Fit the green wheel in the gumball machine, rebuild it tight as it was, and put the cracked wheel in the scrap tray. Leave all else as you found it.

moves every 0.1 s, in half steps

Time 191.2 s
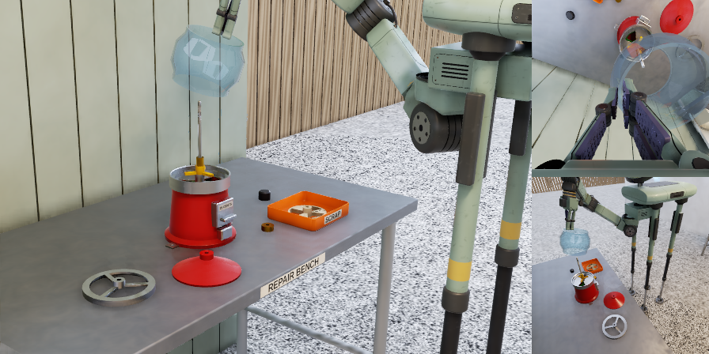C517 R481539659471595508478501403007e568532684

R477564502494500483500
R475576507495500479500
R473580507494500477500
R475580507494500477500e459526493
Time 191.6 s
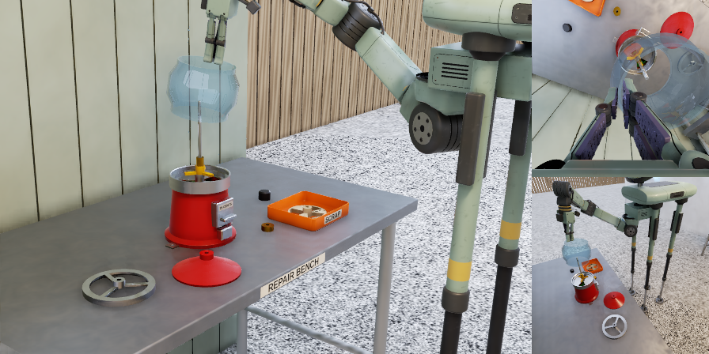C517 R477553660484599504478500402007e559538683

R478570504495500479500e465520491
R482562502496500482500e468524492
R488562502497500491500e482528504
R494564502
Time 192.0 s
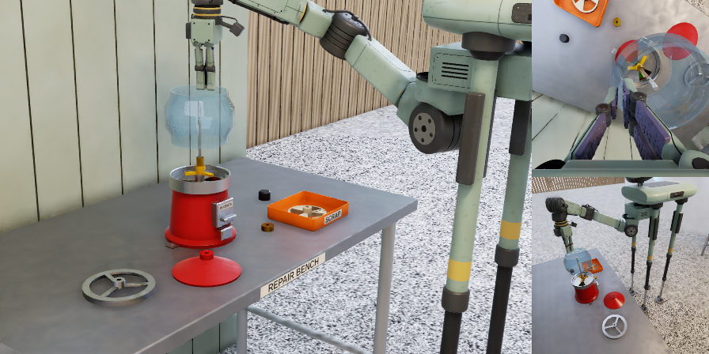C517 R472571661500600501478501402007e553543682

R501564502498500501500
R503564501
R500552500
R499536498
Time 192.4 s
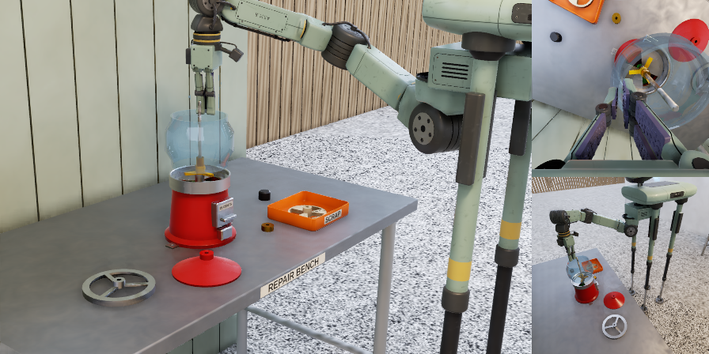C517 R472584661500600501478501402007e554550687

R500516500
hold
hold
hold
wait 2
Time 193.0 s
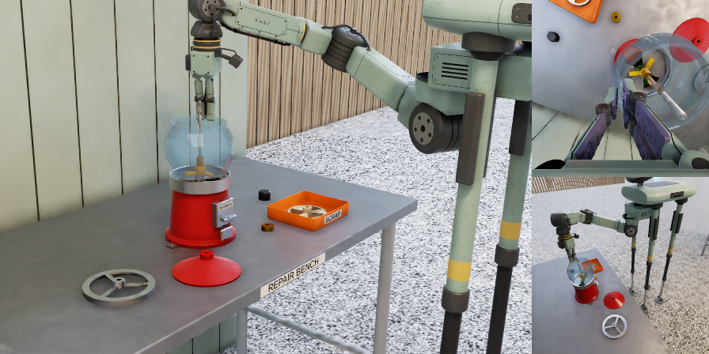C517 R472587661500600500478500402007e554551687

R502500499
R503502501
R501504502
R501506502
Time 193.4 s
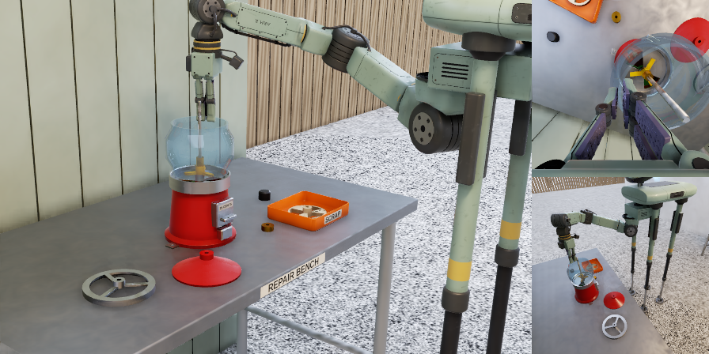C517 R472588661500600500478500402007e554552688

R500506500
R500506500
R502506499497500499500
R502508499
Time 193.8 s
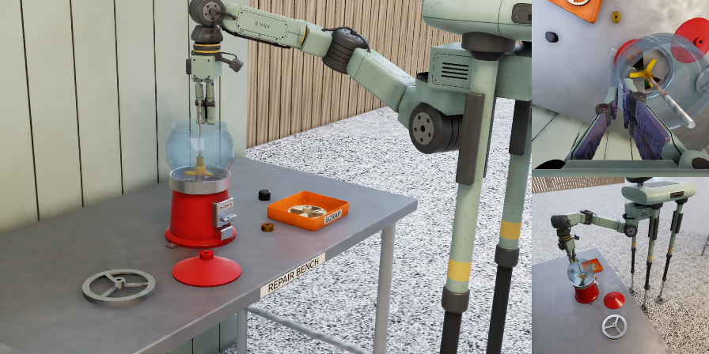C517 R472589661500600500478500402007e555552688

R500508500
R500506500
R500504500
hold
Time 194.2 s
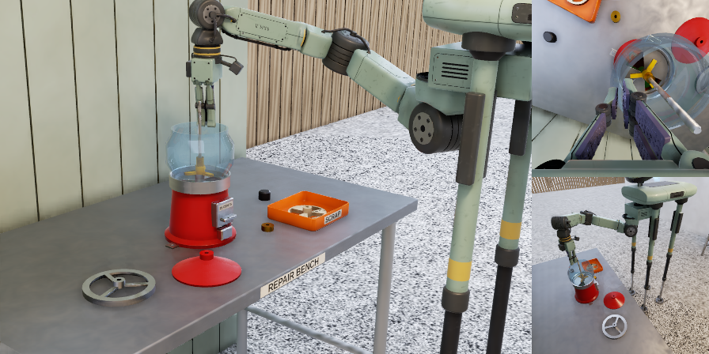C517 R472591661500600499478500402007e555553688

hold
hold
R498502501502500499523
R498498501
R500480500
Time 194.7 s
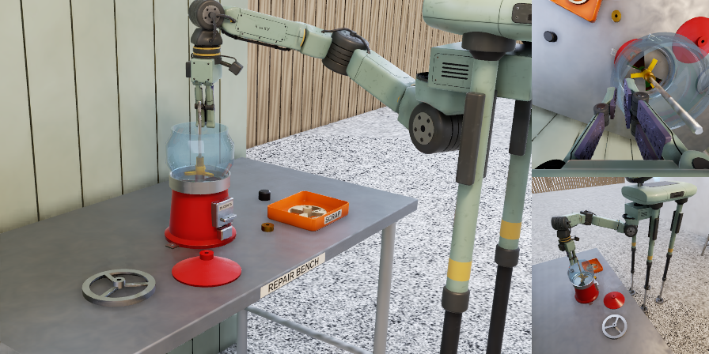C517 R472591661500600500478500402014e554553688

R500460500
R494452500
R483452500
R459460497500498500500
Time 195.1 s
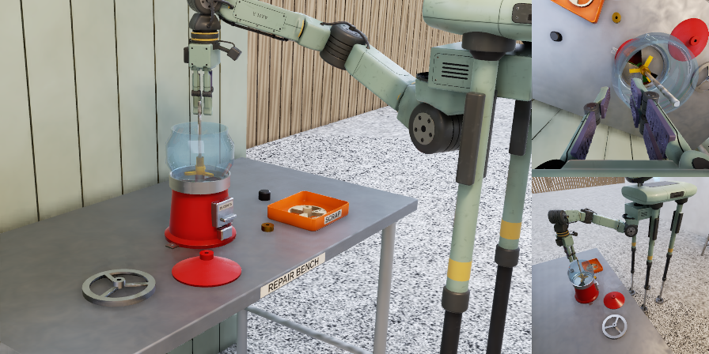C517 R470581661500600500478500402030e552549685

R433468490501494502504
R420486465501488502500
R417502438501486502508
R422520417501484502500
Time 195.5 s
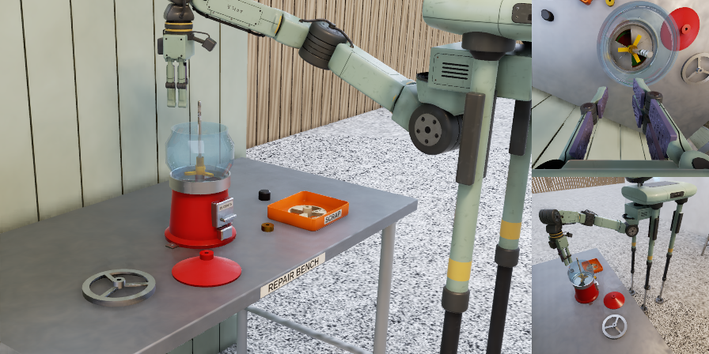C517 R454577654500600499485499401038e537548671

R433532405503482501500
R445546398503482501503
R460556399501484502504
R472568402501484502500
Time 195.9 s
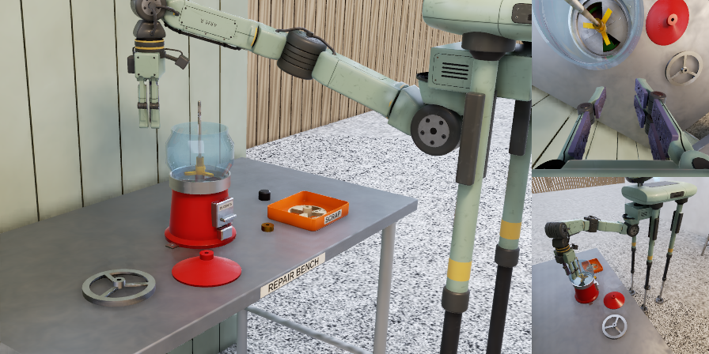C517 R443585636500600500496500400042e525552656

R478574402501486502500
R485574403498488501500
R488576405498488501500
R490576410500488500500
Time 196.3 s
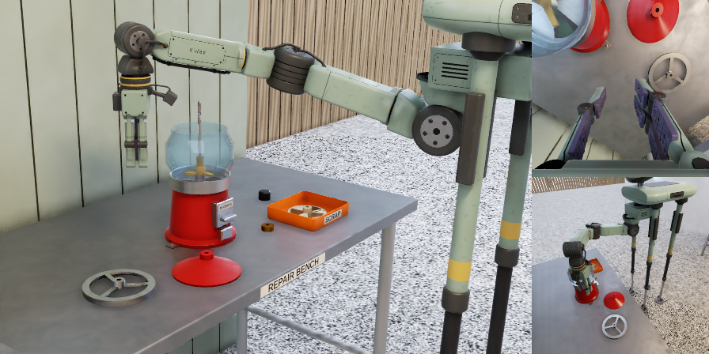C517 R438603612500600500508500400042e519560648

R490580406500488500500
R491578408498488501500
R493578407498488501500
R493574413500488500500
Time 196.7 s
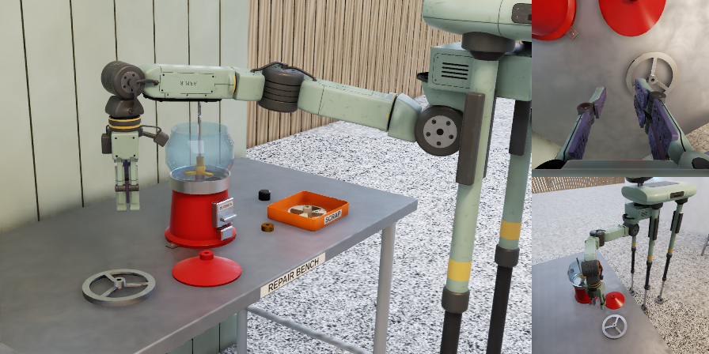C517 R436618594500600500516500401042e514568637

R493572413500490500500
R494560428501492502500
R496550440499492503500
R496536457498494501500
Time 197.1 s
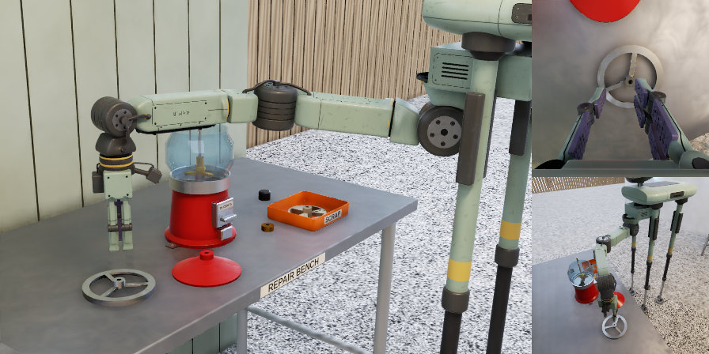C517 R435633577500600501523501403042e511576625

R496524472500496500500
R499512485
R501504496
hold
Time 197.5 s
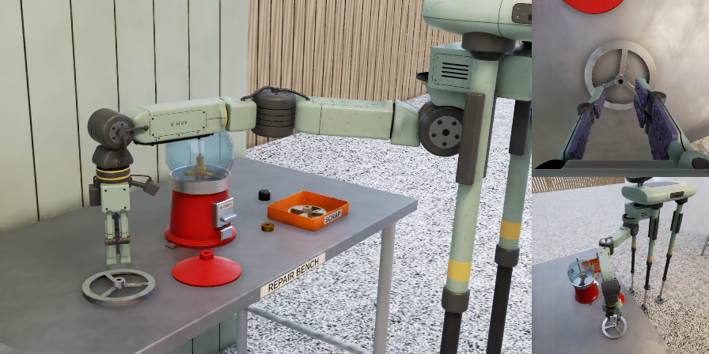C517 R435637572500600500526500403042e510577620

hold
R500518500
R498536501
R499550503
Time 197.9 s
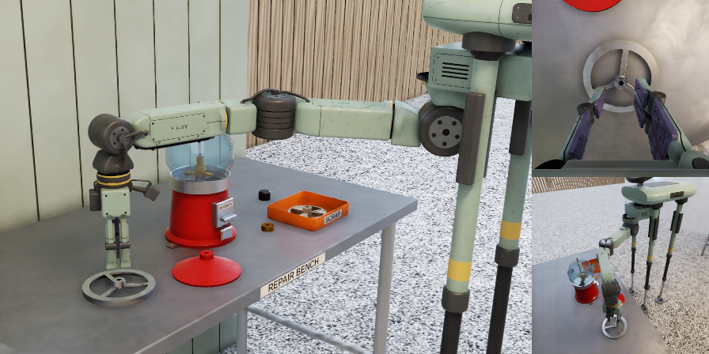C517 R435640572500600500526500403042e510579621

R501552502
R500542500
R500528500
R500514500
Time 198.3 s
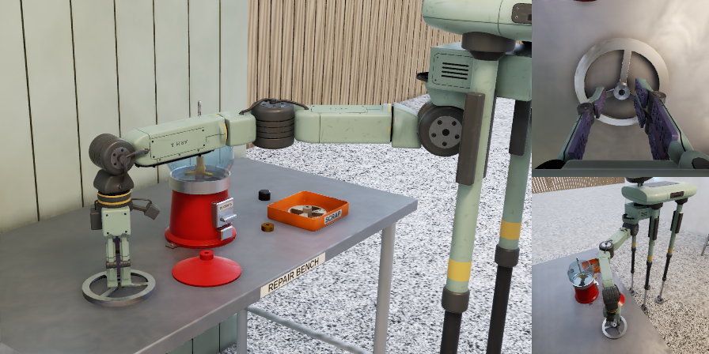C517 R434650572500600500526500403042e510584620

R500504500
hold
R500500500500500500460
R500500500500500500460
R500500500500500500460
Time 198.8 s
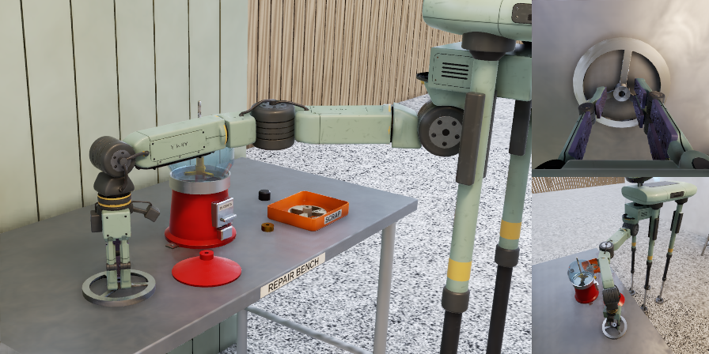C517 R434651572500600500526500403037e510584621

hold
hold
hold
hold
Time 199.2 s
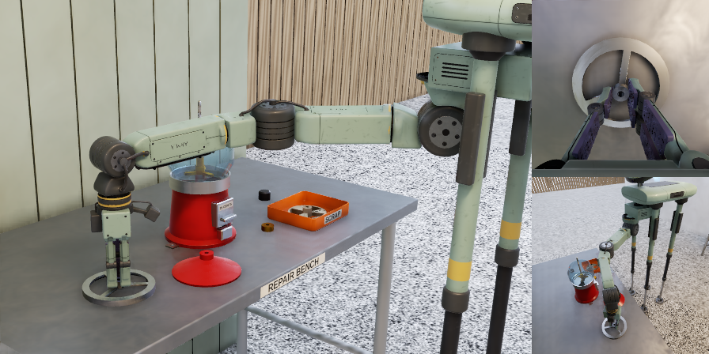C517 R434651572500600500526500403022e510584621

hold
hold
hold
hold
hold
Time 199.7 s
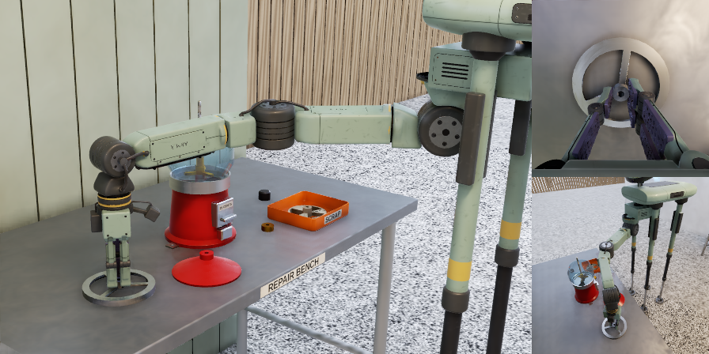C517 R434651572500600500526500403022e510584621

R501478502
R502452506498502501500
R508424516498506501500
R515404531500510500500
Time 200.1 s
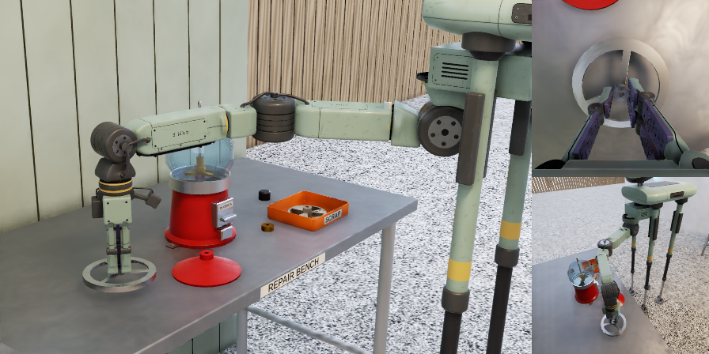C517 R435642574500600500524500403022e511579624

R520394544500516500500
R523394553499520498500
R525394559499522498500
R528392562501522497500
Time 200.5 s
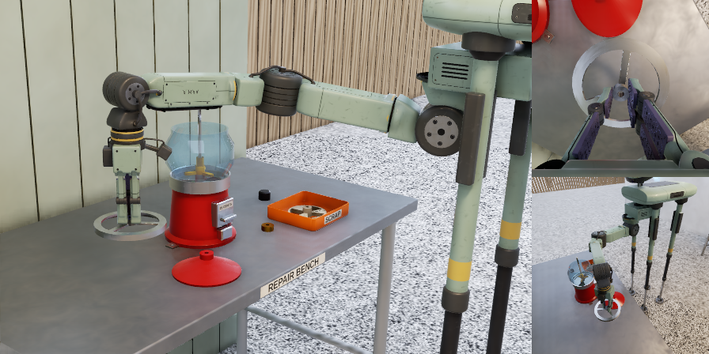C517 R439622583499600500512500401022e514567637

R529392564501522497500
R529396564499524498500
R529396566500524500500
R529394566500524500500
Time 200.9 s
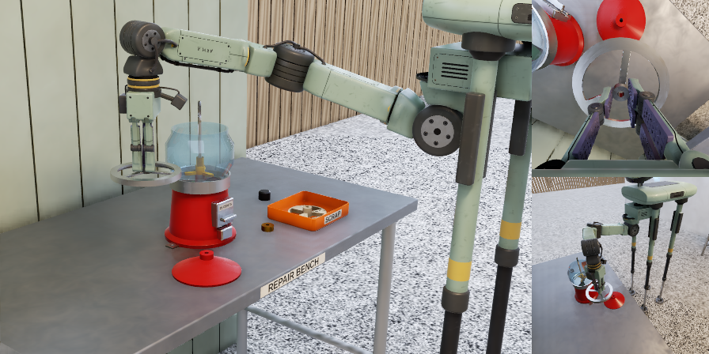C517 R446596599499600500493500400022e520555648

R529398564499524498500
R529400566499524498500
R531400572500524500500
R533406577502524499500
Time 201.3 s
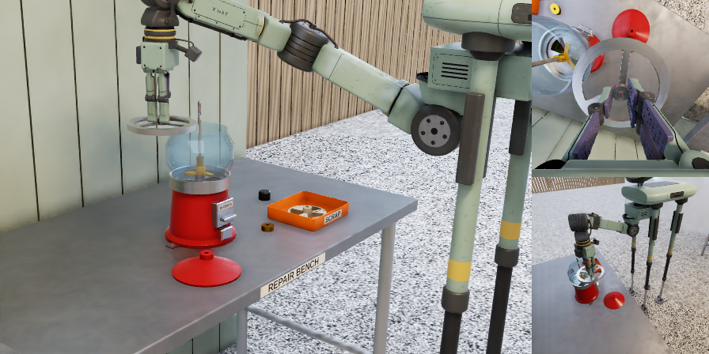C517 R453574613499600499475499403022e528545654

R538420584501524497500
R540440590499522498500
R545466597500522500500
R546492594500520500500
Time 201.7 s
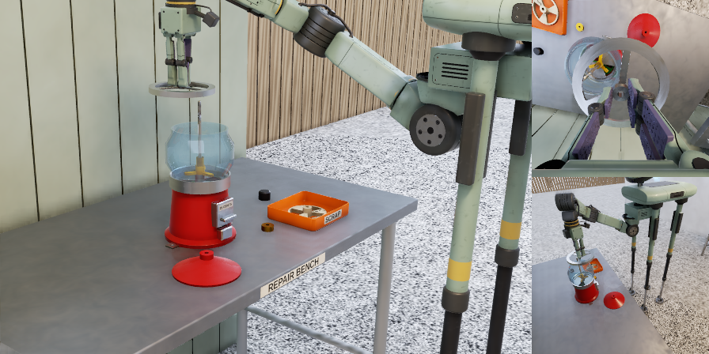C517 R462560633499600500458499409022e538538664

R537516580500516500500
R528530560501512497500
R516534533501506497500
R506530511
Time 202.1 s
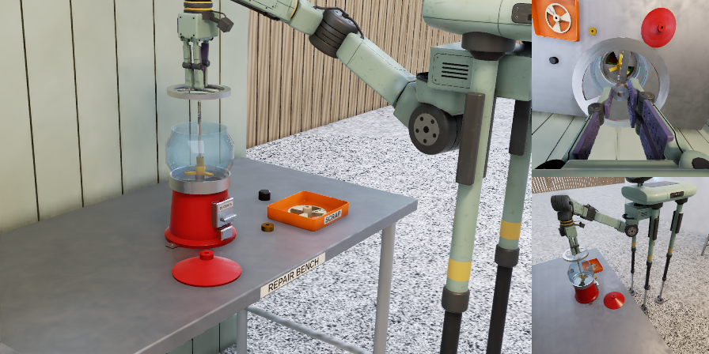C517 R469566646500600500450500413022e546541675

R500518500
hold
hold
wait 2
R499500503
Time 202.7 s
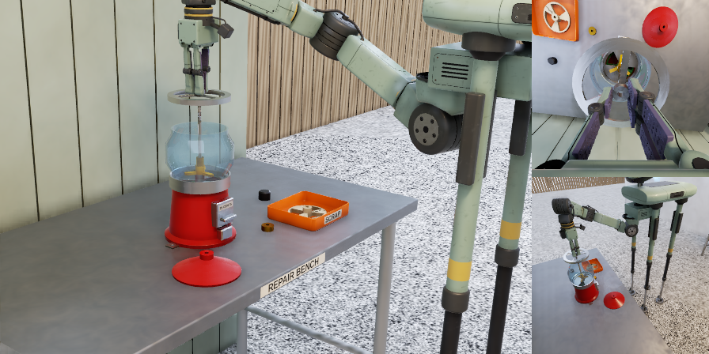C517 R469568646500600500450500413022e546542676

R499504503
R500508500
R500508500
R500508500
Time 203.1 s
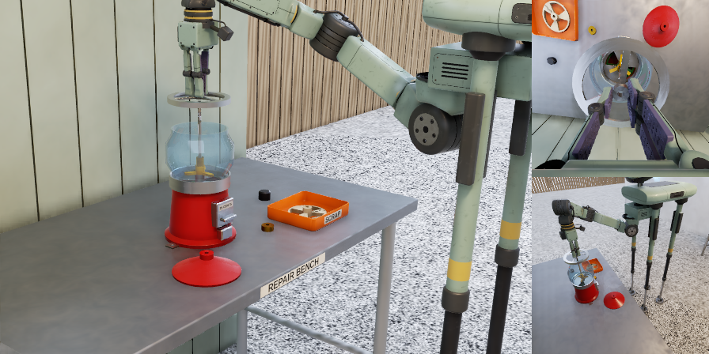C517 R468570646500600500450500413022e546543677

R500510500
R500510500
R500508500
R502510499
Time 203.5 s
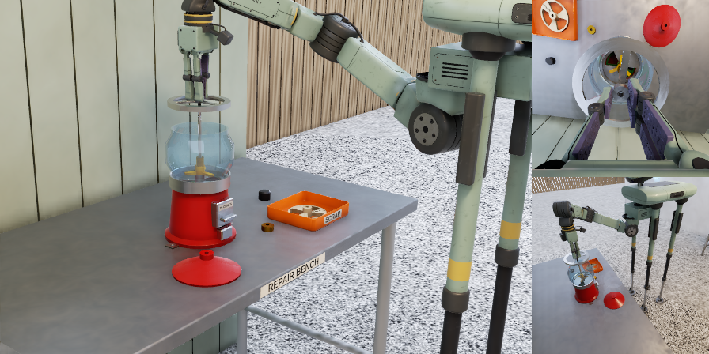C517 R468572646500600500451500413022e546544677

R502508499
hold
hold
R500516500
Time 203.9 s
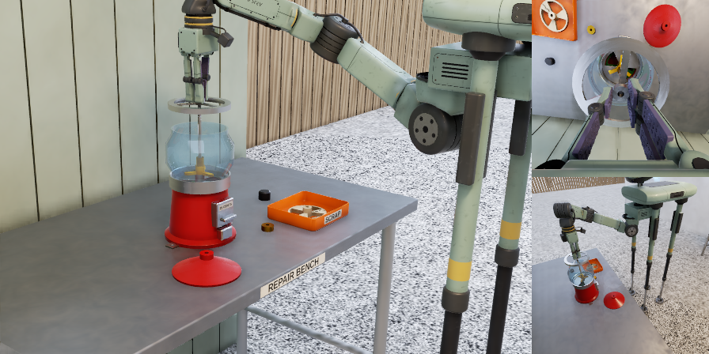C517 R469573646500600500450500413022e547544678

R500536500
R500550500
R500552500
R500544500
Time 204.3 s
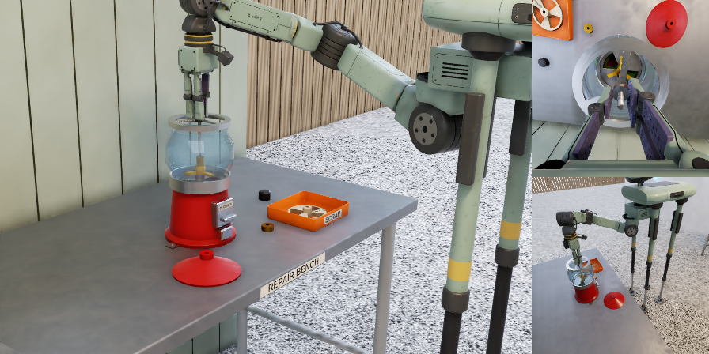C517 R469584646500600500450500413022e547549681

R500530500
R500516500
hold
hold
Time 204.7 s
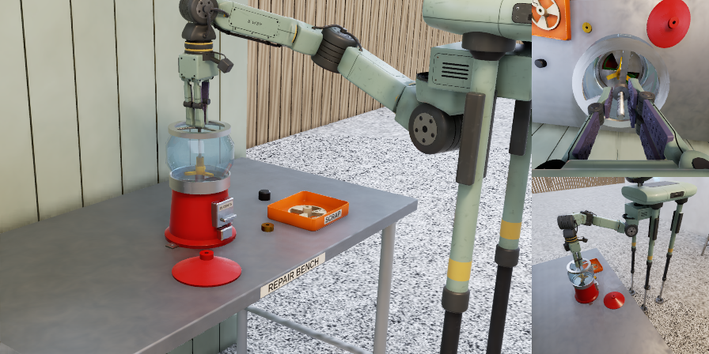C517 R469587646500600500450500413022e547551682

R500500500500500500520
hold
hold
hold
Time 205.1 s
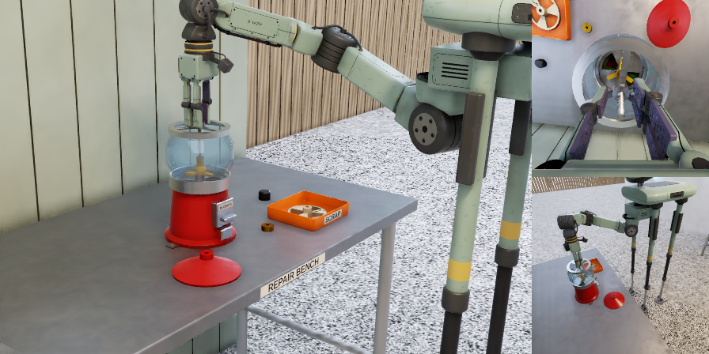C517 R469587646500600500450500413036e547551682

hold
hold
R500488500
R500466500
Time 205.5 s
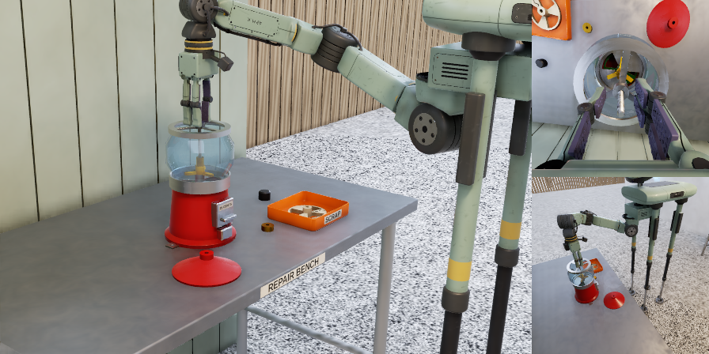C517 R469585646500600500450500413042e547551682

R499446498
R499436498
R510436499
R532444493
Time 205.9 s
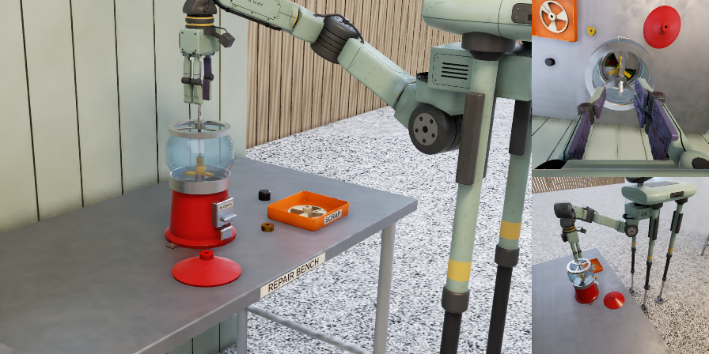C517 R470571646500600500450500413042e547544678

R559466492500502500500
R585496494500504500500
R602524500500508500503
R604550508497510499500e587518561
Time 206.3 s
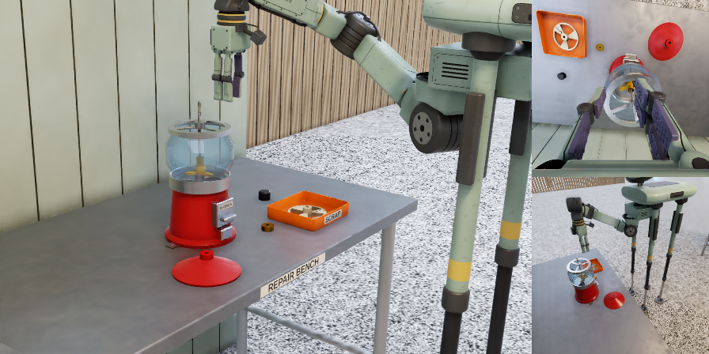C517 R489572645499600501447500415044e560543686

R598572512497512499504
R587590518499514498500
R571604520499516498500
R550614523499516498500
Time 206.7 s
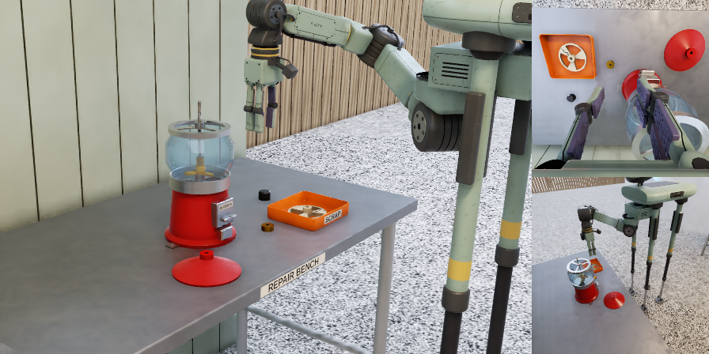C517 R506592649499600501438500421046e577551698

R538624525499518498500
R526624525499520498500
R516622522499520498500
R507622521498518501500
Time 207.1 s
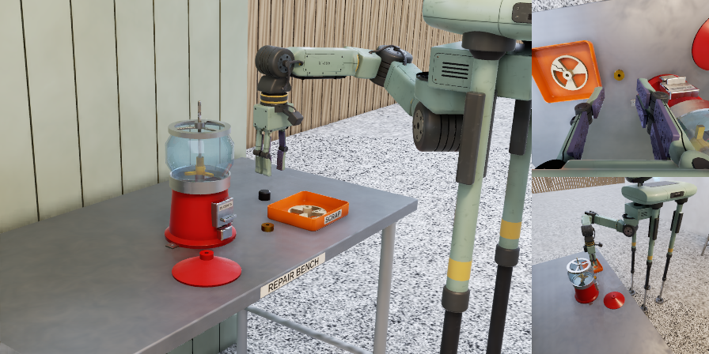C517 R511619654500600500427500431046e586564703

R500608517498516501500
R494592513500514500500
R490570508500510500500
R491546505500506500500
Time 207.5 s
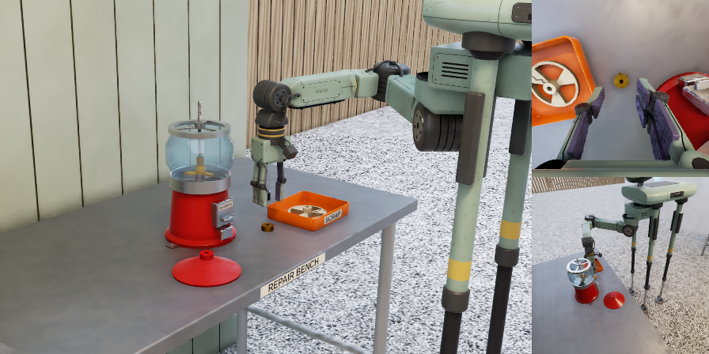C517 R510638656500600499421500438046e586574705

R493528505
R497510503501502502500
R500502500
hold
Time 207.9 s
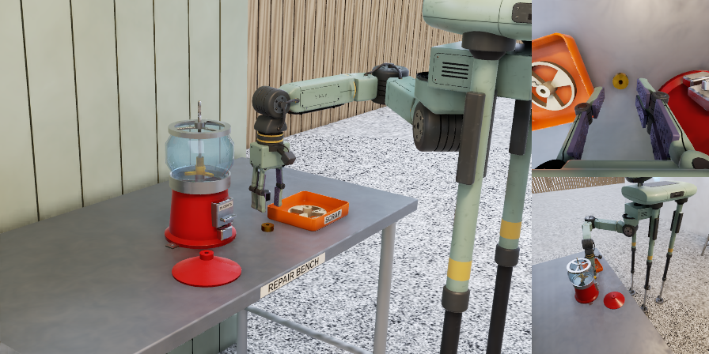C517 R509640657500600500420499439046e586576705

hold
R500518500
R500536500
R500550500
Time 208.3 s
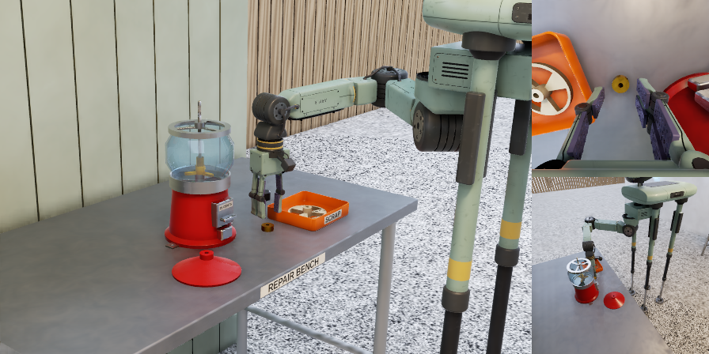C517 R509646657500600500421499439046e586578705

R500552500
R499542498
R500526500
R501514502
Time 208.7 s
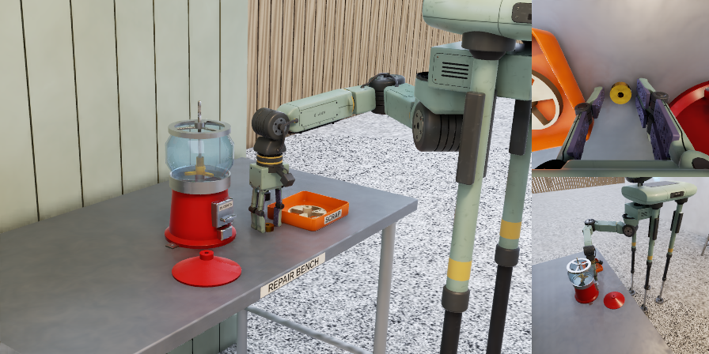C517 R509654657500600500421500439046e585582705

R500504500
hold
R500500500500500500460
R500500500500500500460
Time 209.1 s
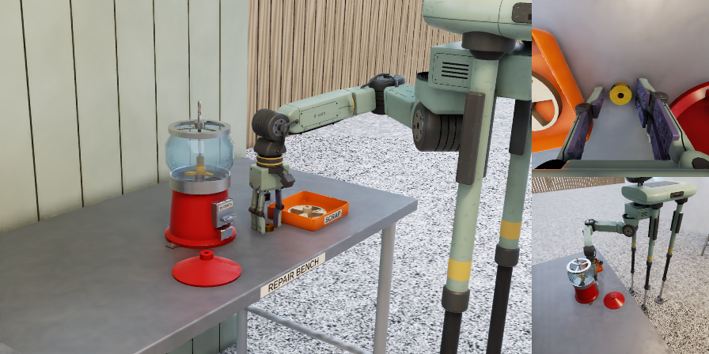C517 R509654657500600500421499439044e585582705

R500500500500500500460
R500500500500500500460
hold
hold
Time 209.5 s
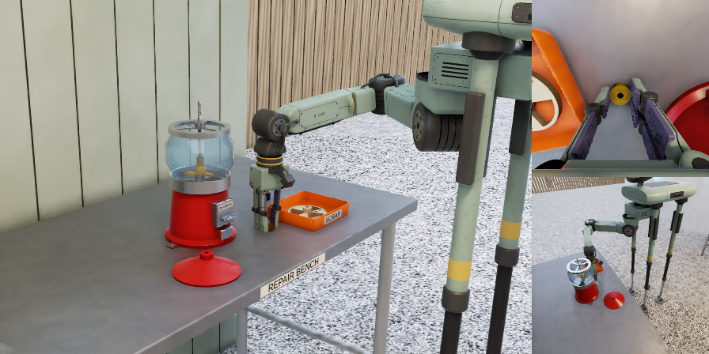C517 R509654657500600500421499439028e585582705

hold
hold
hold
hold
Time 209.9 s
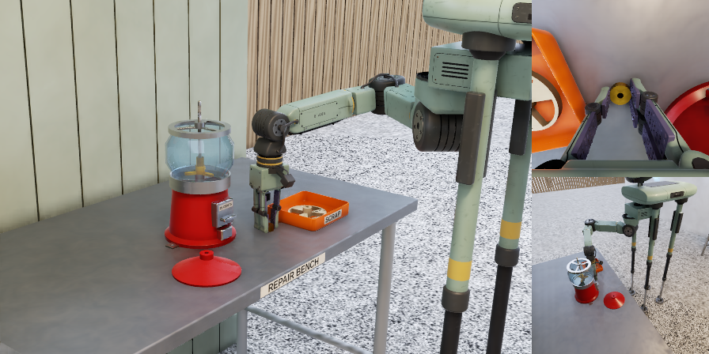C517 R509654657499600500421499439027e585582705

R500480500
R502454499502498499500
R505424496502490499500
R511404494500482500500
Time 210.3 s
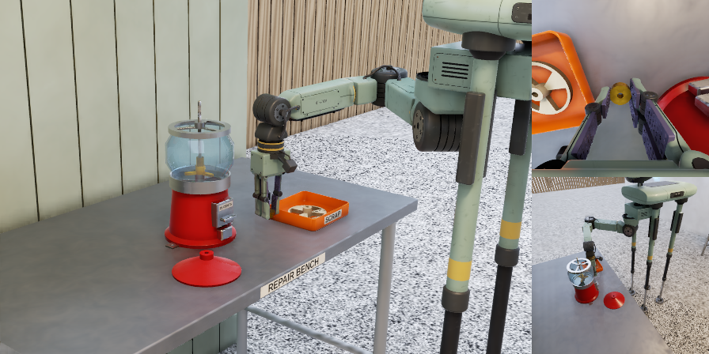C517 R510642656499600501424500435027e586577705

R511390494500474500500
R506384494500466500500
R497382491499462498500
R488382489499460498500
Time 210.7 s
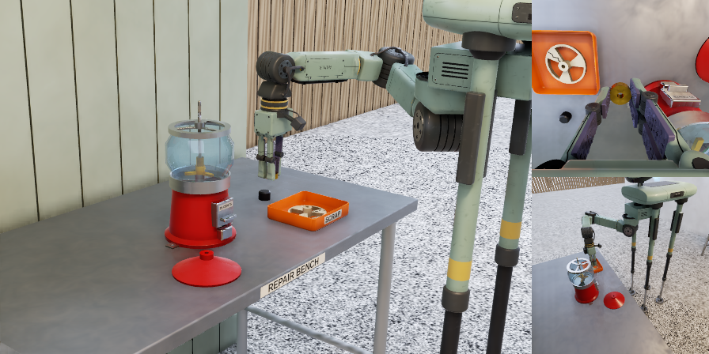C517 R510617655499600500443500418027e587565704

R480384486499460498500
R474384486500460500500
R465388485502458499500
R455390486502458499500
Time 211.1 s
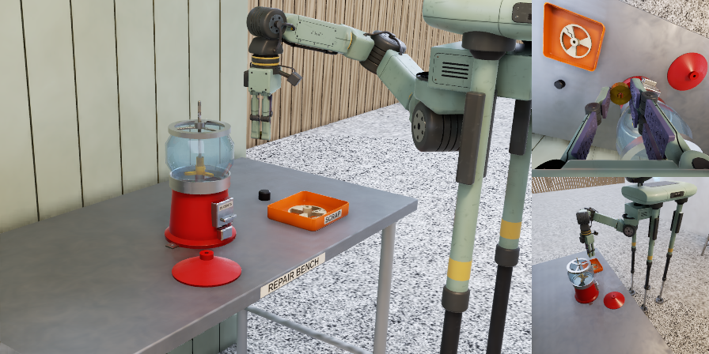C517 R504592652500600500470500404027e579555700

R440400485500460500500
R425408486500460500500
R412422486500462500500
R406436484500466500500
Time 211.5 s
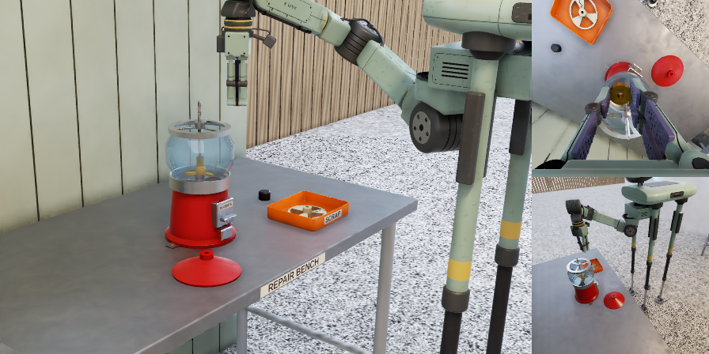C517 R488572649501600499499499400027e563548691

R406450486503470501500
R418466489503474501500
R432486492501478502500
R447506495501484502500
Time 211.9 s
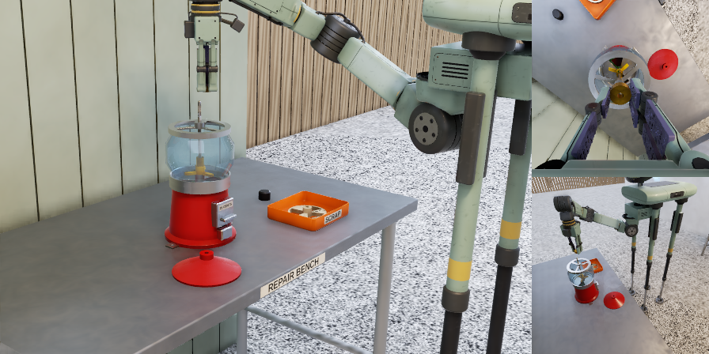C517 R471566646501600499518499402027e547544678

R470522498501492502500
R487528500501496502500
R498518501
R500506500
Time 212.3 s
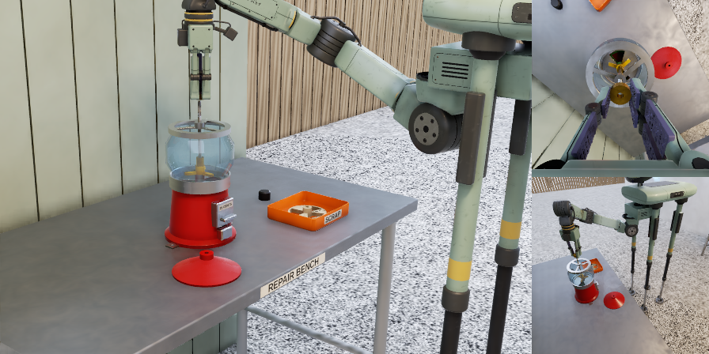C517 R469571646500600500521500402027e545546678

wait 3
R500502500
hold
R500504500
R500506500
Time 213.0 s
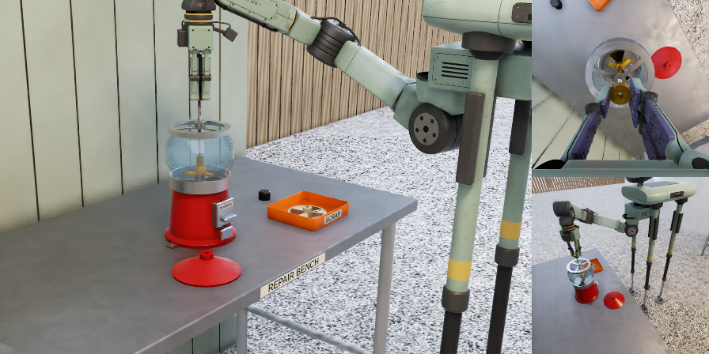C517 R469571646500600500521500402027e545547678

R500508500
R500508500
R500506500
R500506500
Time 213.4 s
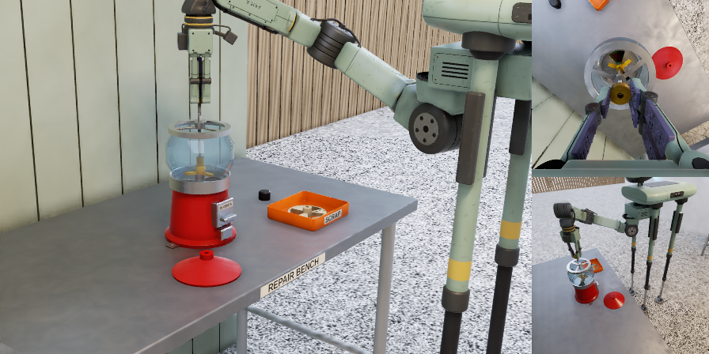C517 R469573646500600500521500402027e545548679

R500504500
hold
hold
R500522500
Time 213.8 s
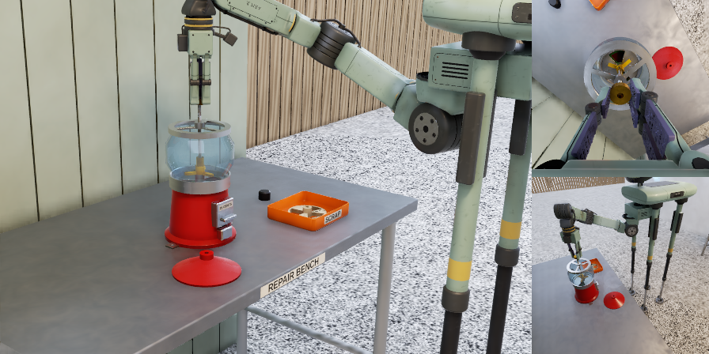C517 R469573646500600500521500402027e545548679

R500544500
R500548500
R500536500500510500500
R502518499500550500500
